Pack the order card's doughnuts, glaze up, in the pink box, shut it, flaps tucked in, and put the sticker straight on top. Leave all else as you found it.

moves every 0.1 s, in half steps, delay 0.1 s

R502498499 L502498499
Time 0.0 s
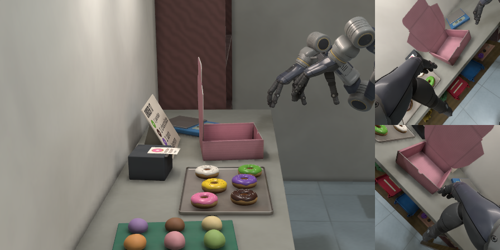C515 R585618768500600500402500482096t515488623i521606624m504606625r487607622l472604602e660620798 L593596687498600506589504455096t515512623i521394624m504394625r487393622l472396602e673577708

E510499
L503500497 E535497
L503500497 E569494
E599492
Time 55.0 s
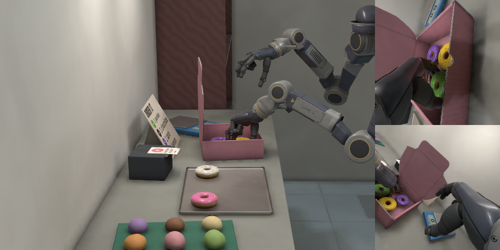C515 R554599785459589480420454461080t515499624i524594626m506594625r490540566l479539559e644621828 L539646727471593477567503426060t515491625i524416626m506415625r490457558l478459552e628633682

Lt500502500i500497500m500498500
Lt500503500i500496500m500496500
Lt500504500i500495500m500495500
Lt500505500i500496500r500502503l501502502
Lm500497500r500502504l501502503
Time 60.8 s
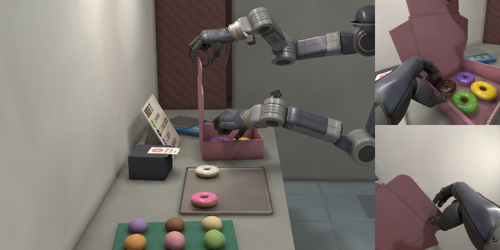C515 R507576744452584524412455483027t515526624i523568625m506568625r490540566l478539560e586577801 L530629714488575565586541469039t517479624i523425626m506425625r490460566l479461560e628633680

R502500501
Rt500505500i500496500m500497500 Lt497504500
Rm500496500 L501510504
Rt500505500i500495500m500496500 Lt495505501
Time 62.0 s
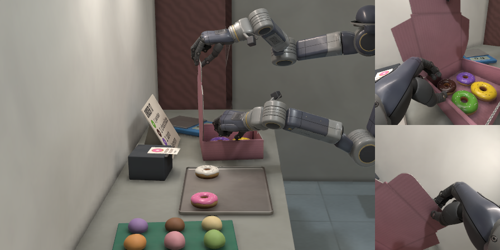C515 R508576744452584524413455483003t515538625i524555626m506557625r490540566l478539560e586577801 L530629714487575565586541470038t517478624i523425626m506425625r490460566l479461560e627633680

Rt500500499m500495500 Lt491509500
Rm500495500
Rt501513497i499494499m500497498r500500499l501500499 Lt491510500
Rt502524492i498489497m499493495r500500497l501500497
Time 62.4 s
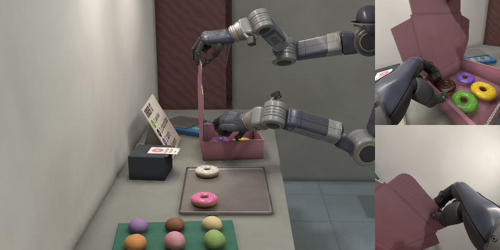C515 R508576744452584524412455483002t515536624i524555625m506553626r490540566l478539560e586577801 L530629714487575565586541470039t516479624i523425626m506425625r490460566l479461560e627633680

Rt503531486i497485494m499489492 Lt491510500
Rt503529487r500500497
R502500499501500504500i495484493m499488493r500500497l501500497 Lt490511500
R507502498500500513500
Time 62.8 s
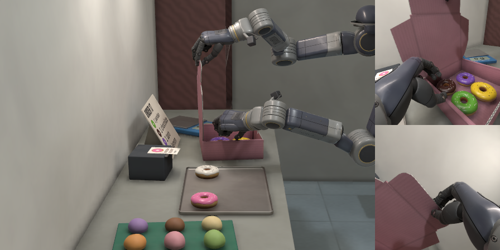C515 R508576744452584524412455484000t516540624i526553625m506553625r490540563l479539557e586578801 L530629714487575565586541470039t516479624i523425626m506425625r490460566l479461560e627633680

R513504500500500521500r500500497
R516506503500502529500r500500497l500500498 Lt490511500
R518508503498502533500e517532526 Lt490512500
R518510503498502533500r500501497l500500498
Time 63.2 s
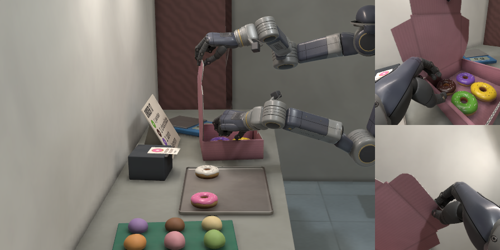C515 R510576744440576525420443484000t514540624i522554626m504554625r490540560l479539554e588582804 L530629714487575565586541470039t515479624i523425626m506425625r490460566l479461560e627633680

R516512503498502533500
R516516503498502535500
R516518503498502535500t505527488r500501499l500501499 Lt490513500
R516522503496504532500
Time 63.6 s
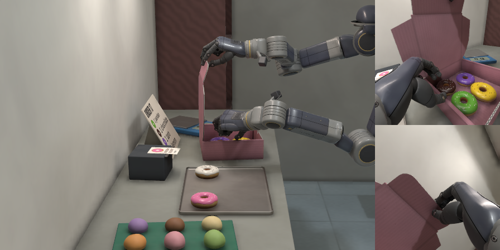C515 R514577744421557524439422487000t514541624i522554626m504554625r490540557l479539552e593592808 L530628714487575565586541470039t515480624i523425626m506425625r490460566l479461560e627633680

R516526503495506532500e518536501
R516530503493508531500t504526488i498483492m501486492r499501499l500501499e516534496 Lt491513500
R514534502489508528500
R510538501487508528500
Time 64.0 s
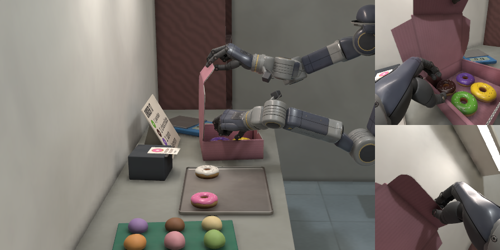C515 R518580744411538525460409493000t514542624i523554626m503555625r490541557l478541551e597600808 L530628714487575565586541470040t515480624i523425626m506425625r490460566l479461560e627633680

R506542502487506528500t504525488r500502499l500501500
R504544501486504527500 Lt491514500
R499544502484502526500
R496542501484500524500
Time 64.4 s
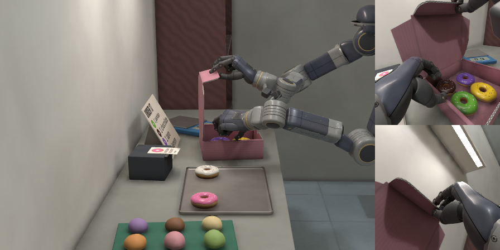C515 R519587744405520525480402505000t514540624i524552625m502553624r490543556l478542551e599607804 L530628714487575565586541470040t515480624i523425626m506425625r490460566l479461560e627633680

R494538500486498519500
R494532500490498514500 Lt492514500
R494524500494498506500
hold
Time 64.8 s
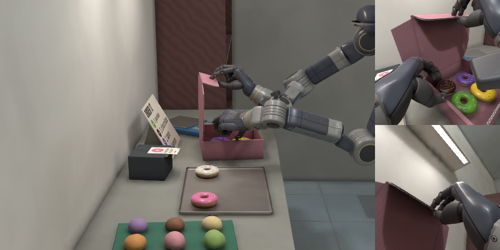C515 R519591744403508523495401512000t514539625i524552625m502554624r490543556l478542551e600609802 L530628714487575565586541470040t515480624i523425626m506425625r490460566l479461560e627633680

R496516501497500495500
hold
hold
Rt502522491i496488495m503489495
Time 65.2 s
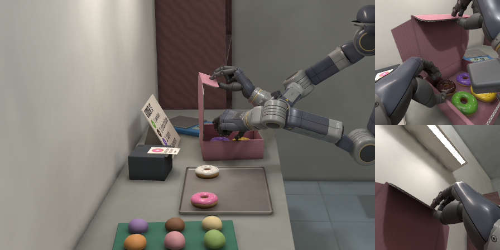C515 R519591744403505523498401513000t514539625i524552625m502554624r490543556l478542551e600609801 L530628714487575565586541470040t515480624i523425626m506425625r490460566l479461560e627633680

R496514501498500491500t501508498i499496499m501497499
R496508499502500488500t500499500i500501500m499501500
R498500499505502485500t499497500i500501499m499502500 Lt493514500
R500488500508502480500t499497500i500502499m499503500e496486513
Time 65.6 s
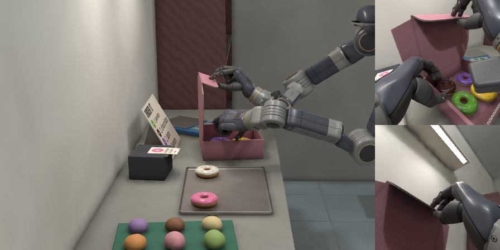C515 R519591744403510524492401511003t515538625i525556626m502556624r490543556l478542551e600609802 L530628714487575565586541470040t515480624i523425626m506425625r490460566l479461560e627633680

R502478501511502476500t500496500i500502499m499504500 L504514501
R504474501512500474500t500488499i501512499m500514500r500498504l501498503 L504506501
R508474502511498476500t501487499i501515499m502519500l500499503 L504492501t496504500i500505499m500503500
R524472509510494482500i498515499m502515500r500498507l500499504 L503472497500498500500t499498500i500506500m500504500
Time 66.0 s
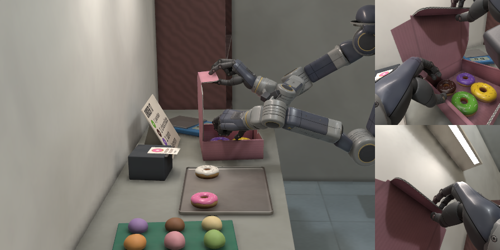C515 R519587745407525525475403503024t515528624i526567625m502569624r490542558l478541553e600606806 L529628714488575565586540470044t512485625i523426626m506426625r490460566l479461560e627633680

R545472516505488489500t500497500i497507500m503503501l500499502 L503454490501492498500t502494500
R556476528500484494500i498498501m503495501r500500503l501498504e532496560 L500446479504484493500t503493499m500504500
R554482535494482494500i500495501m503493501r500500502l501499504e540498562 L495450469507476490500t502494500
R531492541485486487500t500501500i501495501r500500502e541502552 L493456460508470486500t502493499i500504499l500500499
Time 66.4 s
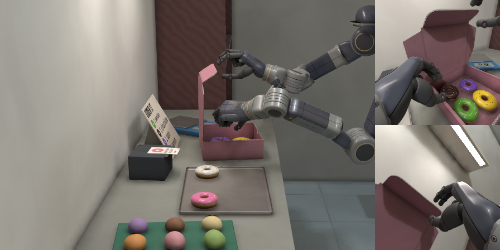C515 R530582750406532515468405499031t515525624i523571625m506571626r490541563l478539557e606605818 L529617710484574565591537481032t514478624i523431626m506431625r490460566l479461560e624632680

R508500544479492481500i500497500r500500502e537504536 L492460456509468484500t501498500i500501499l501500500
R494504546473496477500r500500502e531504528 L491460455509468484500t501495499i500503499m500503499
R490508547472496477500r500499501e528502525 L490460457508468486500t500501500i500498500m500500501
R487510548472496477500r500499501e527500527 L492458458508468486500e476484511
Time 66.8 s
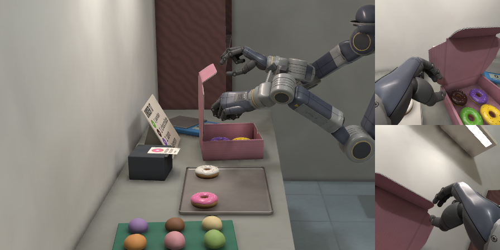C515 R530584759412548503453413515028t515525624i524568625m507569626r490541566l479539559e614606825 L526609700476572565596526507025t515473624i523434625m506433625r490460566l479461560e621629680

R485508550472496475500 L494458458509468484500m500499501
R485508550472496475500 L491460460509468484500
R485510550472496475500 L486464462507468485500
R485510550472496475500 L473472477507470485500
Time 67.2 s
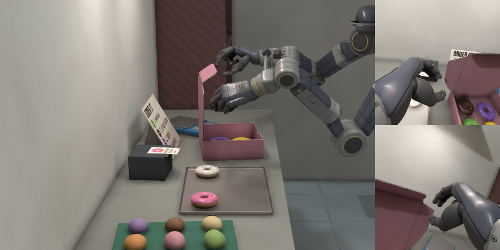C515 R526587770423563488437429530028t515525624i524568625m507569626r490540566l479539559e620605831 L523600691469571563594513532028t515475624i523432625m506432626r490460566l479461560e615625682

R485510550472496475500e519480527 L459482496508472486500
R485512550472496475500e519476529 L451490510508474488500
R487512550472496475500e518478524 L449496518505478491500
R487510548472496475500e515478521 L462498516502486494500
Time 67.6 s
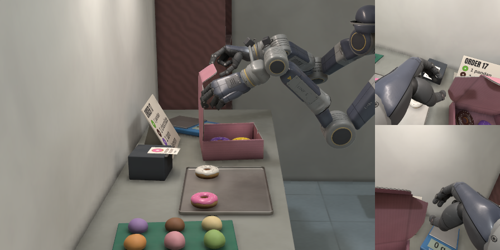C515 R523590781437572471424450541028t515525624i524568625m507569626r490540566l479539559e624601837 L512597693464571561587502550029t515475624i523432625m506432626r490460566l479461560e608618686

R484510545472496475500e511476520 L481500509501492496500
R479512535472496475500e500476513 L493500502
R472516523472496475500e486480504
R461518505473498477500e469482493
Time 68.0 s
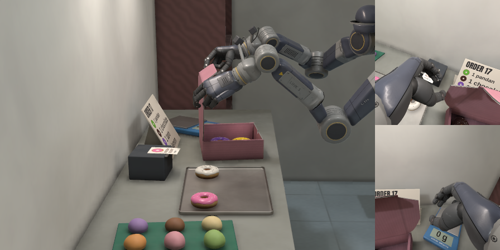C515 R518593788452575453415475547028t515525624i524568625m507569626r490540566l479539559e625596840 L509598694463571560585500553029t515475624i523432625m506432626r490460566l479461560e607616687

R452520487475498478500e455482482
R451518481479496481500e453484477
R460516481482498484500e459488477
R474510488488500490500
